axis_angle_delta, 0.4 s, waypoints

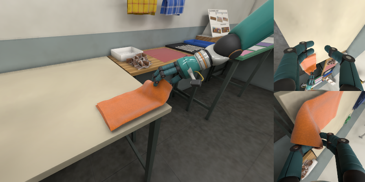R 457 -303 848, 53 63 -57, -1 67 74, 0, tips 0 -8 144, 12 8 144, -12 8 145. L 468 159 934, 46 -30 -84, 88 1 48, 28, tips 0 23 145, 12 -22 147, -12 -22 146. Base. Head -31 34. Camera 184 -46 1060, 70 -43 -56, -52 -85 0

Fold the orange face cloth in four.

right position: 0.0 2.2 1.6; rotation: -1.00 0.01 0.03 12.0; thumb: 0.0 2.4 -1.5; index: 0.0 -1.7 -0.8; middle: 0.0 -2.0 -1.0
left position: 0.0 0.0 0.0; gripper: 2.8; thumb: 0.0 0.0 0.0; index: 0.0 0.0 0.0; middle: 0.0 -0.1 0.0
base: 0.0 0.0 0.0
